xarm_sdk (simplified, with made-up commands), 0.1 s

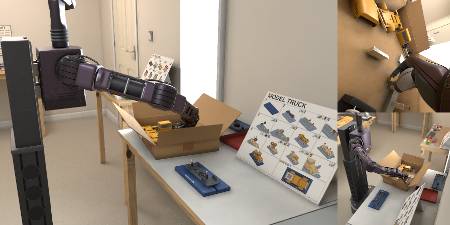R 581 -59 18, 41 -2 -91, 3 100 -1, 1, tips 12 29 104, 14 49 106, 5 36 60, -8 34 53, -17 33 49. Base. Camera -109 -1347 575, 39 88 -28, 91 -41 -1
arm.set_servo_cartesian([580.5, -59.0, 17.6, -179.5, 24.0, 178.6])
arm.set_gripper_position(13)
arm.move_thumb(12.4, 28.7, 104.3)
arm.move_index(13.8, 48.6, 105.6)
arm.move_middle(5.4, 36.5, 60.5)
arm.move_ring(-8.1, 34.0, 53.4)
arm.move_little(-17.5, 32.6, 48.9)
base.move(0.0, 0.0, 0.0)

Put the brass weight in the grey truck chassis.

arm.set_servo_cartesian([580.0, -58.9, 17.2, -179.5, 24.0, 178.7])
arm.set_gripper_position(0)
arm.move_thumb(14.4, 41.7, 100.3)
arm.move_index(15.2, 37.1, 101.6)
arm.move_middle(5.4, 36.5, 56.8)
arm.move_ring(-8.0, 34.0, 50.8)
arm.move_little(-16.9, 32.6, 46.4)
